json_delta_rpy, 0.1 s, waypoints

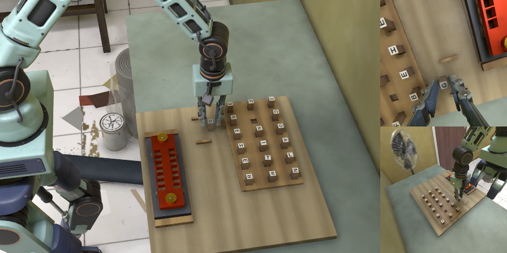R 506 59 73, 0 0 -100, -100 6 0, 26. Base. Camera 324 -823 1162, 9 62 -78, 99 -15 0

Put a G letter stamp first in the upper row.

{"arm": {"position": {"x": 0.0, "y": 0.1, "z": -4.9}, "rotation": {"roll": 0.0, "pitch": -0.1, "yaw": 0.1}}}
